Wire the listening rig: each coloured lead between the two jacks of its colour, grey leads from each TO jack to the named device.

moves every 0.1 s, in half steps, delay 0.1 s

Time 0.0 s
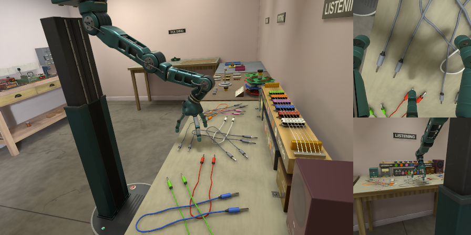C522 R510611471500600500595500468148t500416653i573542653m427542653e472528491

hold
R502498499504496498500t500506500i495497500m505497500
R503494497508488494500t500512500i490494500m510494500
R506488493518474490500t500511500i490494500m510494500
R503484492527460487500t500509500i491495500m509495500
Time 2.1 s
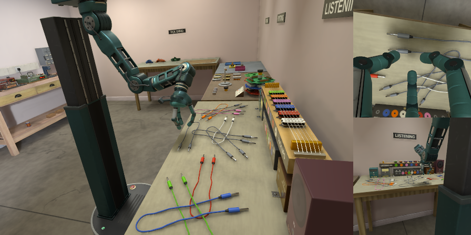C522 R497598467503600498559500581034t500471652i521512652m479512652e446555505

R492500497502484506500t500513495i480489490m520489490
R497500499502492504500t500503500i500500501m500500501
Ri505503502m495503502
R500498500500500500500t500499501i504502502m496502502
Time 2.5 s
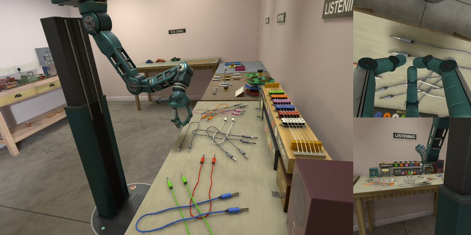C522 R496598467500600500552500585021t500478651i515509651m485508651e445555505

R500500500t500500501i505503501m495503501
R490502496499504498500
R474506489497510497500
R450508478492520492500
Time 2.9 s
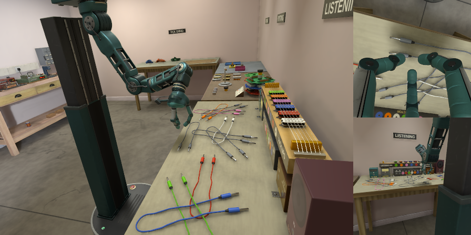C522 R495598466500600500554500584027t500478652i518511652m482511652e445555505

R427512470489528489500
R413512463488534488500i500500501m500500501
R410514461489538489500
R416514464491538489500
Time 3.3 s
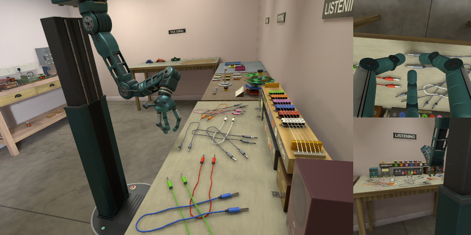C522 R478601458508599491573501569029t500478652i520511653m480511653e430561507

R418514465492538490500
R421512466494538492500
R421512466495538493500
R434512471495534493500
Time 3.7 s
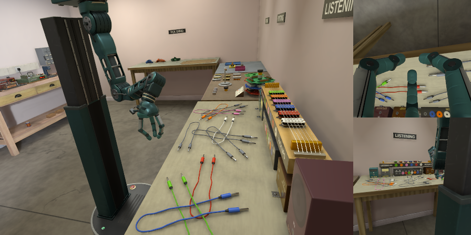C522 R461603451511598484588498547028t500478652i519511653m481511653e421564509

R450508478496526495500
R471504488499514498500
R490502496500506500500
hold
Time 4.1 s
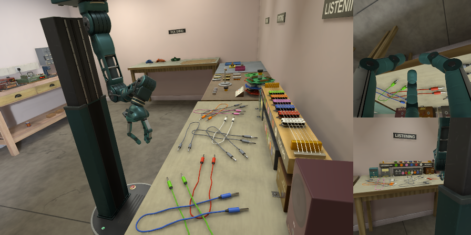C522 R454604448512597481593496535028t500478652i519511653m481511653e418564509

hold
hold
B504500495
B516500482
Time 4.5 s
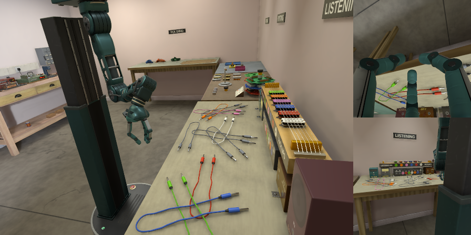C522 R454604448511597481594496535028t500478652i519511653m481511653e418564509

R501500497 B531499465
B546498448
B556497438
R508504494 B561496433
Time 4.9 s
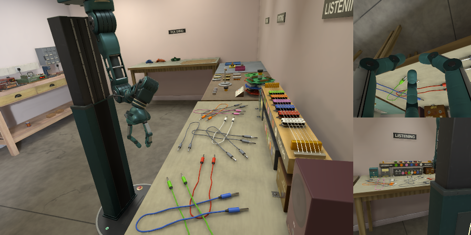C522 R458604434509597479597496523028t500478652i519511653m481511653e431564499

B561496433
B555497439
B546498450
B532499464
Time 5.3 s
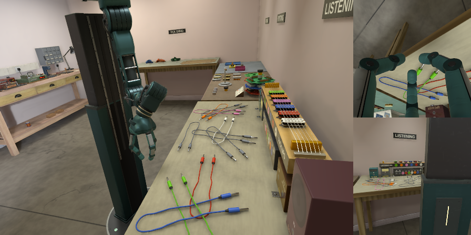C522 R463605414505598478600496507028t500478652i519511653m481511653e444564486

R497498505 B517499481
B506499499
B506500515
R497496506 B513500529
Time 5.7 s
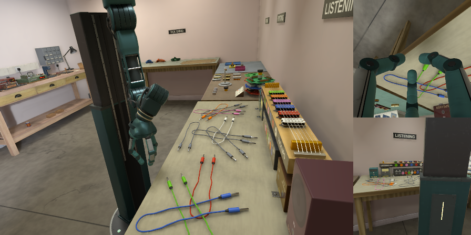C522 R464604409504597478600496503028t500478652i519511653m481511653e451564479

R504500499 B521500542
B527501554
R511504494 B532501565
B536502573
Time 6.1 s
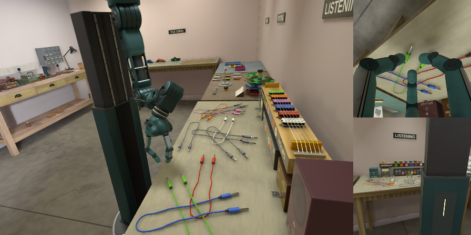C522 R486605409507598479598496517028t500478652i519511653m481511653e463564477

R501498504 B539502578
B540503583
B541503582
R502502499500498500500 B540503581
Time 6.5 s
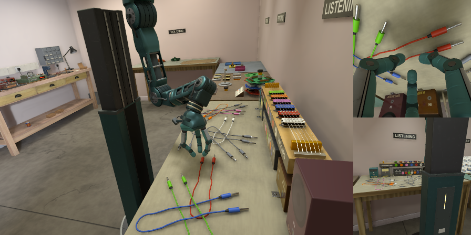C522 R520604417512597481592496538028t500478652i519511653m481511653e482564477

B538503576
B535503570
B531502561
B525502549
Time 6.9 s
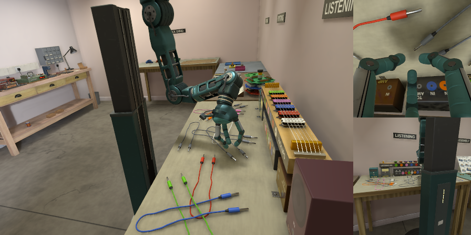C522 R549605429515597484582496557028t500478652i519511653m481511653e499564481

B519501537
R496498499 B512501524
B506501511
R496498496500502498500
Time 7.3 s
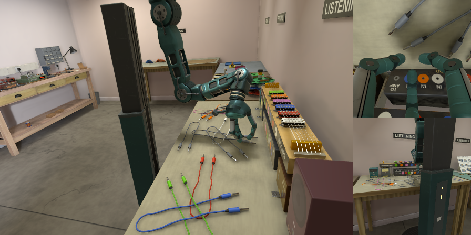C522 R559605436517598485577496563028t500478652i519511653m481511653e505564483

hold
hold
hold
hold
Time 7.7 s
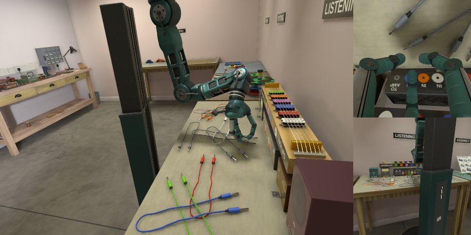C522 R558604435517597485578496563028t500478652i519511653m481511653e505564483

R503522508504506502500 B500500500
R503546516510510505500
R504570524515516509500
R506580526515520511500
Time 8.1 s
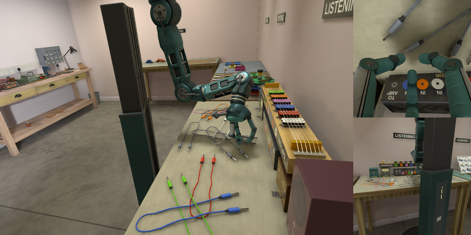C522 R559613438513599490582495557028t500478652i519511653m481511653e507564482

R503568518511518513500
R503542508507514511500
R500520502
R500508500500502502500
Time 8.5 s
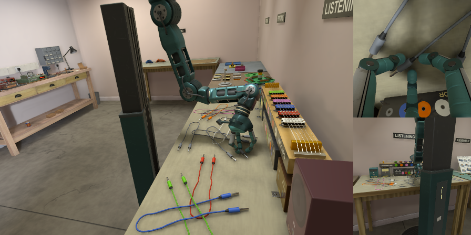C522 R559622441505600495588498548027t500478652i518511652m481511653e512562480

R500506498
hold
Rt500502500i499500501m503498500
Rt500504500i497498501m505497500
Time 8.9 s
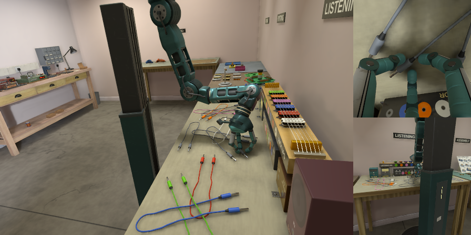C522 R559622441504600495588499548027t500478652i518511652m481511653e512562480

R500508498
Rt500504501m505497500
Rt500504501i497498501m505497500
Rt500505500i497498501m505497500
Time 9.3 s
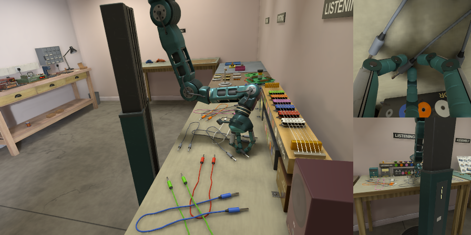C522 R559622441504600495588499548018t500482653i516509652m486508653e512562480

Rt500500499i496498500m501499499
Ri495497500
Rt500500499
Ri496498500
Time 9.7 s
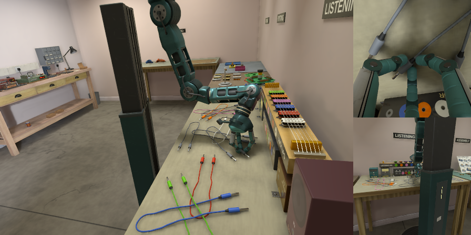C522 R559622441504600495588499548016t500481652i513507652m487507653e512562480

Rt500507497i493496496m509495495
Rt500514493i484491490m518490489
Rt500520490i478488484m524486484
Ri481489486
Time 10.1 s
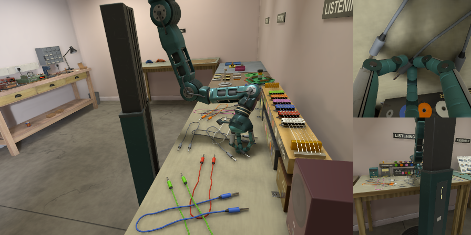C522 R559622441504600494588499548007t500483652i506504649m491505650e512562480

Ri484491489m520488486
hold
R500508498
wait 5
R502504498
R500488498500494496500
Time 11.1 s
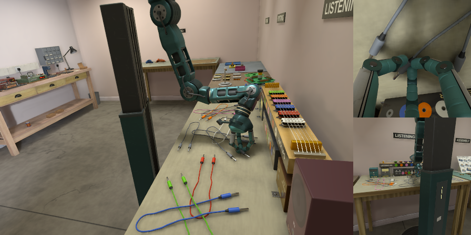C522 R559622441504600494588499548006t500483652i506503648m492505650e512562480

R498468494500484494500
R490442477500466496500
R483430459498448502500
R478444446498430504500
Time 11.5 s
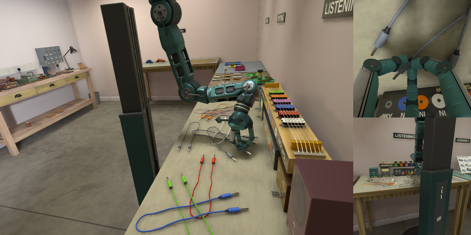C522 R558614438508600495579497562006t500482652i506503649m492504650e508563481

R477472440498420506500
R485494433496416506500
R495508434494420504500
R514522449496442500500
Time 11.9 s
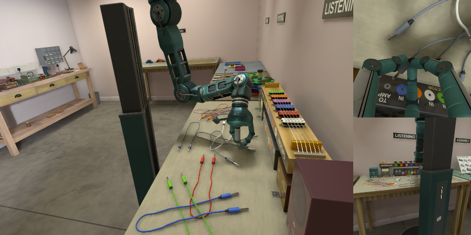C522 R555609425506600498534500594006t500482652i506503649m493504650e504564480

R528528470498466498500
R525520486500484498500
hold
R502502500500500498500
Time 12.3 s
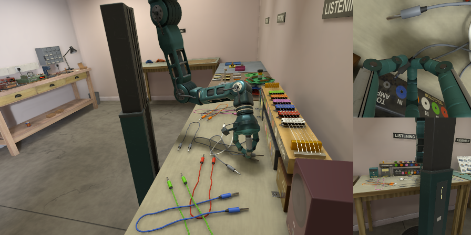C522 R559614419506600498512501599006t500482652i506503649m493504650e505564478

hold
R502500500
R522502496498502500500
R541504491498504500500
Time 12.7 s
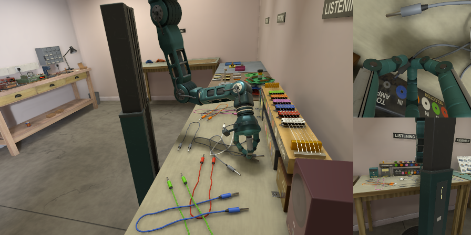C522 R559614419507600498512501599006t500482652i506503649m493504650e506563478

R545504488
R537502489
R531500492500500498500
R526498494500500496500
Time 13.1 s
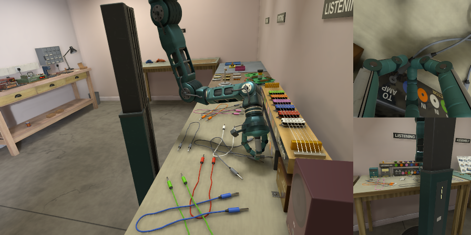C522 R568614417507600497514502599006t500482652i506503649m493504650e513561474

R516498497500500496500
R508498497i486491489m518489487
hold
hold
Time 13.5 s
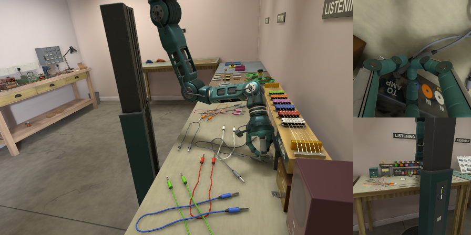C522 R570614417509600497514501599006t500482652i506503649m493504650e514561474

hold
R500500500t500515493i489493492m514491491
R498500502t500505498i496497498m505497498
R498500502498500498500t500499500i501500500m499500500
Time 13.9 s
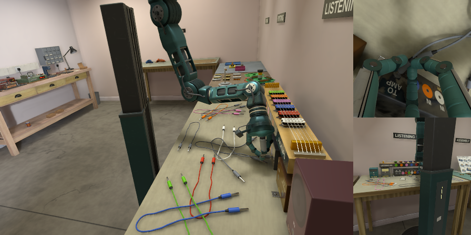C522 R570614417509600497514502599006t500481652i506503649m492504650e514561474

R498502502498500496500t500499500i501501500m499501500
R496502502495500490500t500499499i502501499m498501499
R496502500493500483500t500499499i502501500
R494504500488498475500
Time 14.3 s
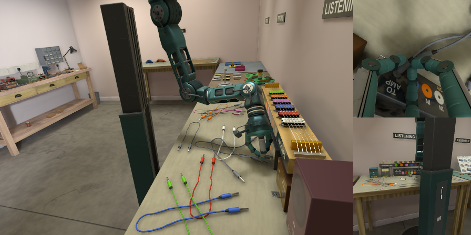C522 R570614417516599494514504599011t500479652i507504648m490506650e510562476

R494504502486496469500t500499500i502501501
R492506503485496467500t500501500
R494506502486498469500
R496504500490498481500
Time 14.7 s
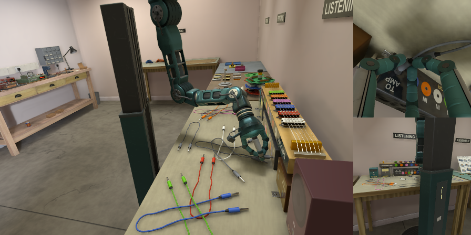C522 R569615417537592485513511598012t500479652i508505649m490506650e498565484

R500502500
Rt500502500
hold
Rt500500501i504502504m498501503
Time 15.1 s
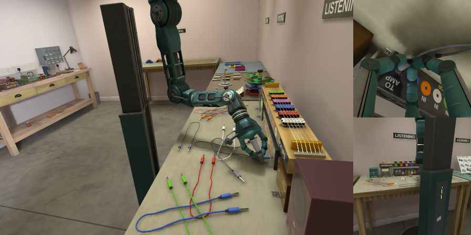C522 R569615417540590483513512598012t500480652i509505649m490506650e497565485

Rt500499500i502501503m500500502
R502502500i501500503
R502502500i502501501m504498501
Rt500501500i501500500m499500500
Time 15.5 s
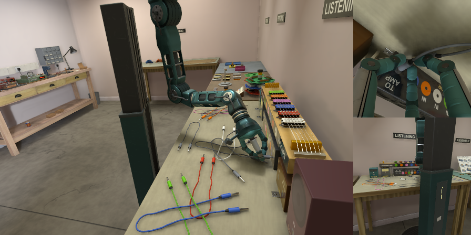C522 R570615417540590483513512598014t500479652i511507653m490506652e497565485

Rt500509496i490494494m509495494
Rt500514494i483490490m515491489
Rt500510495i488493493m512493492
Rt500512495i488493493m513492492
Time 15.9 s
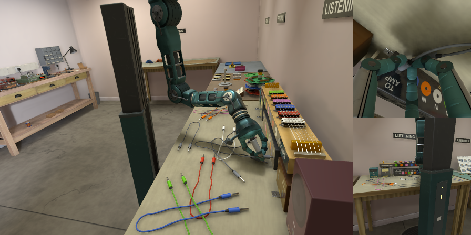C522 R570616417540590483513512598008t500481652i507504650m492504650e497565485

R502498502500500504500t500515493i486492490m515491490
R506498502503500508500t500516492i485491489m517490488
R514498499
R520498496t500518491i482490487m519489487
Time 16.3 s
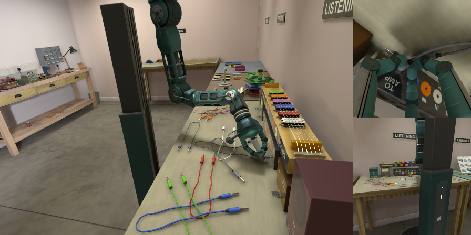C522 R570615417537592484513512598007t500481652i506504650m493504650e498565484

R524498494t500521490i480488485m521488485
R528498494t500523488i478487482m523487482
hold
R514500497
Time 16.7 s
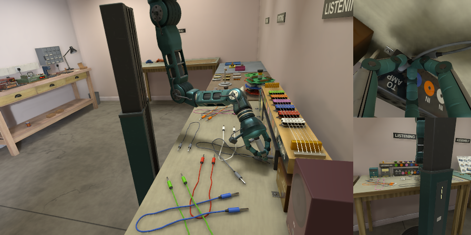C522 R573615416536592484513512598006t500481652i506503649m494504650e502565482

hold
hold
R514500497
R520500496
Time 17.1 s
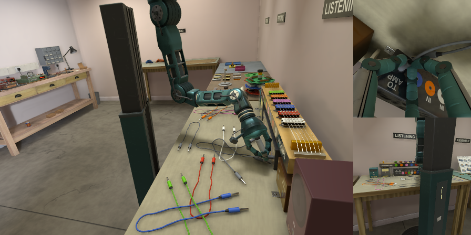C522 R573615416536592484513512598006t500481652i506503649m494504650e502564482

hold
hold
R508500499500500498500t500522488i479488483
R498500502t500517492i486492489m515491489
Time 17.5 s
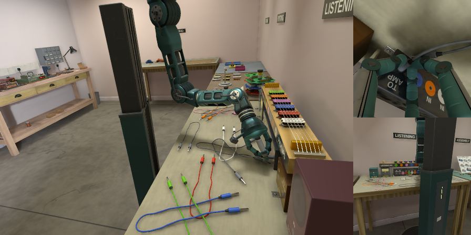C522 R573615416536592484514512598006t500481652i506503649m494504650e502564482

R496498502t500506497i501501498m500500498
R490490505500500500500t500498501i512507503m489507503
R475468510t500497501i514508504m487508503
R459448517500502502500i514508504m487507503
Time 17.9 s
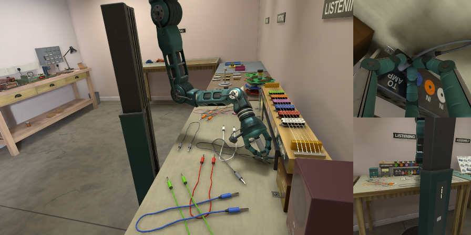C522 R571613417536592484514512598019t500479652i514508651m486508651e500565483

R458442521507516511500i506504501m494503501
R466450523516532521500i501501500
R486468521522550530500
R500486520523558536500
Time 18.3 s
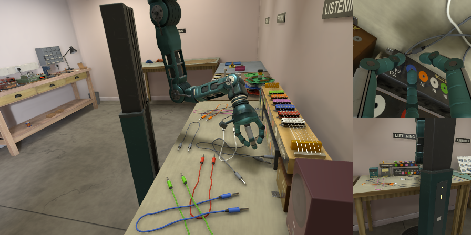C522 R563603422522597487532506594029t500477653i520512652m480512652e503564482

R507494517517552533500m501500500
R505498512510538525500
R503498508505520514500
R500498504502508506500
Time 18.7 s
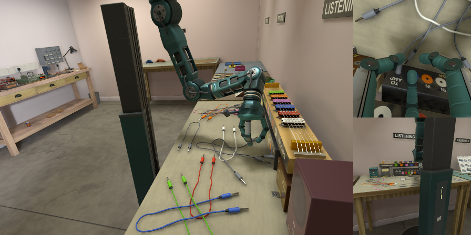C522 R564603424502600491556506583029t500477653i520511652m481511652e515561476

hold
R500500498
hold
hold
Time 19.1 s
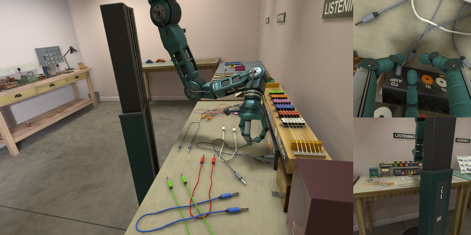C522 R564602424500600492557506582029t500477653i520511652m481511652e517560475

hold
R500500500
hold
hold
R499512512500490500500
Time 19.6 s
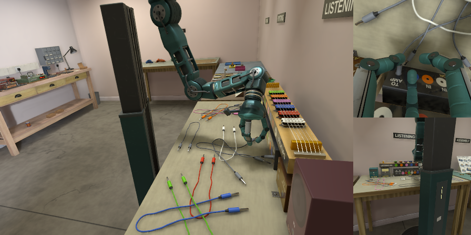C522 R564602424500600492557506582029t500477653i520511652m481511652e517560475

R496530526500480500500
R493564537502472500500
R493588537502472500500
R496586522500482500500
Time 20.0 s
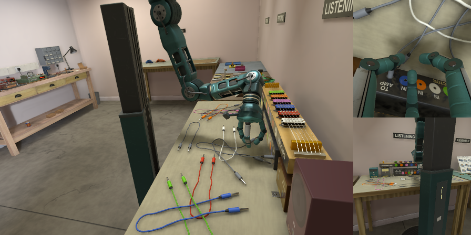C522 R563611430501600493544506589029t500477653i520511652m481511652e510563480

R498564506
R502534498
hold
hold
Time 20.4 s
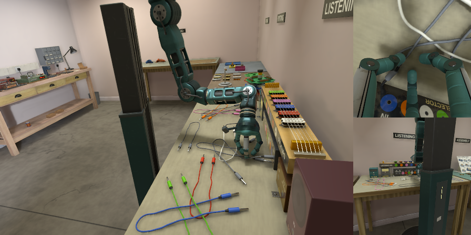C522 R563622431502600493539506592028t500478653i519511652m481511652e509563481

R500504500t500503500i499499501m502499500
R500506500t500506500i497498501m504498500
Rm504498500
R502508498t500506500i496498501m504498500
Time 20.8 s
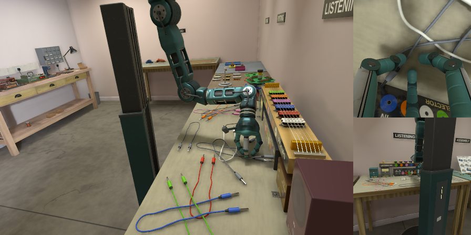C522 R562622432502600493539506592023t500481653i518510652m483510652e509563481

R502510498500500500500t500506500i496498500m504498500
Rt500506500i497498501m504498500
Rt500506500i497498501m504498500
R500508498500500500500t500506500i497498501m504498500
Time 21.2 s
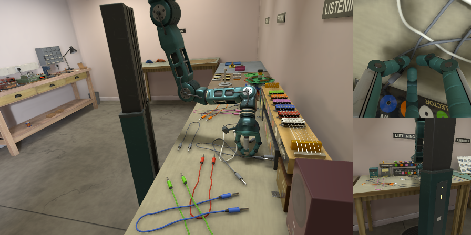C522 R563622432502600493539506592012t500488653i513508652m487508652e509563481

Rt500506500i497498501m504498500
Rt500506499i497498500m504498500
Rt500507499i497498500m505497500
Rt500507499i496498500
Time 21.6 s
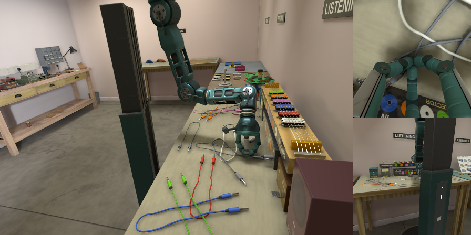C522 R563622431502600492539506592005t500493654i511506652m490506653e509563481

Rt500502499m506497499
R498512504i495497500m502499499
R497508514i494496499
R492502529i494497499
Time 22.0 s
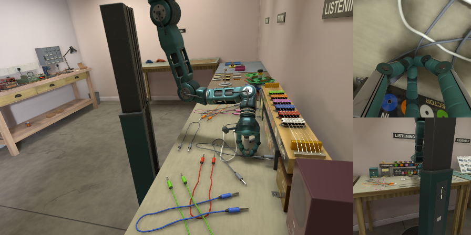C522 R563622431502600492539506592002t500493654i508505653m491505654e509563481

R489500543i495497499
R486500549i495497499
R488502547t500508496i494496496m507496496
R489502541t500516492i485491490m517490490
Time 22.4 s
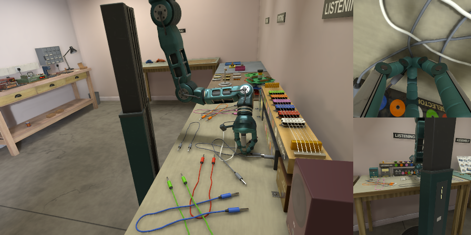C522 R561622440502600492539506592000t500492654i505503653m491505653e504564485

R492502525t500522487i477487482m524486483
Rt500523486i475486480m524486482
hold
hold
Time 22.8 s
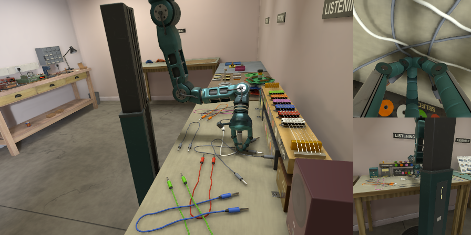C522 R560622444502600492539506592000t500493654i505503653m494503652e503565486

hold
Rm522487483
R500500502t500515490i483490486m516491488
Rt500499496i499499495m500500496
